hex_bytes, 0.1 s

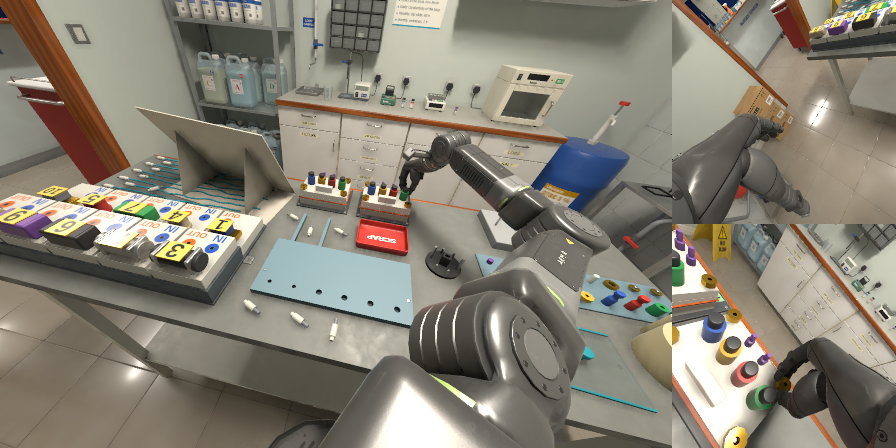R 273 403 660, 0 100 0, -21 0 98, 11, tips 8 34 123, 23 55 124, 8 65 126, -10 40 61, -21 40 55. L -513 148 -327, 0 100 0, 74 0 -67, 96, tips 15 12 123, 21 -106 124, 4 -106 125, -13 -107 122, -28 -104 102. Base. Head -48 38. Camera 477, 5 66 75, 100 -7 0

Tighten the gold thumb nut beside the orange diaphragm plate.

8047F87F57F581081EFFF8097D081680E8218127FF81480D8018007F47FA7FD7EC800800800800800800000800800800800800800800800800800800800800800800800800800800800
